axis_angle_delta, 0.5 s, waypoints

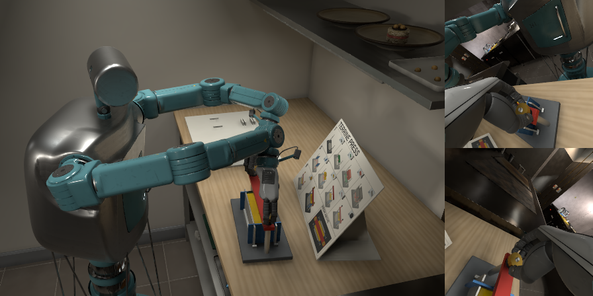R 564 -111 157, 0 0 -100, -1 -100 0, 22, tips 11 27 124, 25 63 125, 6 65 125. L 510 133 155, 1 0 -100, 42 91 0, 21, tips 23 -29 124, 24 -67 125, 5 -64 125. Base. Camera 545 -1025 893, -11 86 -50, 99 12 0

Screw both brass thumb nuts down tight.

right position: -0.1 0.0 0.0; rotation: -0.01 0.00 1.00 7.3; gripper: 2.7; thumb: 0.0 -0.3 0.0; index: 0.0 0.3 0.0; middle: 0.0 0.3 0.0
left position: -0.2 0.1 0.0; rotation: 0.04 0.02 1.00 6.9; gripper: 2.5; thumb: 0.0 0.1 0.0; index: 0.0 -0.3 0.0; middle: 0.0 -0.2 0.0
